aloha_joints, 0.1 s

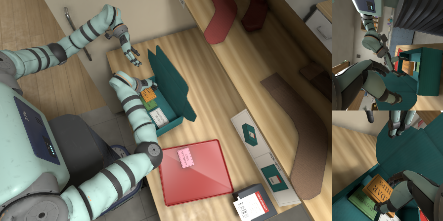R joints 66 8 -71 84 58 -107 120, 456 99 104, 1 0 -100, 100 -1 1, 51, tips 13 6 104, 18 70 105, 3 70 105. L joints 30 36 -1 88 133 -108 -66, 484 215 197, 41 -48 -78, 42 86 -30, 60, tips 12 -3 105, 18 -76 105, 3 -76 105. Torso joints 348. Base. Camera 281 -315 912, 23 33 -92, 85 -53 2
[0.517, 0.632, -0.021, 1.532, 2.325, -1.880, -1.155, 0.75, 0.012, -0.003, 0.105, 0.018, -0.076, 0.105, 0.003, -0.076, 0.105, 1.145, 0.132, -1.239, 1.466, 1.016, -1.873, 2.097, 0.63, 0.013, 0.006, 0.104, 0.018, 0.070, 0.105, 0.003, 0.070, 0.105, 0.348, 0.000, 0.000, 0.000]

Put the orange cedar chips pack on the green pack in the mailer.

[0.517, 0.633, -0.021, 1.532, 2.325, -1.880, -1.155, 0.75, 0.012, -0.003, 0.105, 0.018, -0.076, 0.105, 0.003, -0.076, 0.105, 1.137, 0.127, -1.249, 1.451, 0.999, -1.852, 2.090, 0.45, 0.014, 0.017, 0.105, 0.018, 0.063, 0.105, 0.003, 0.066, 0.104, 0.348, 0.000, 0.000, 0.000]
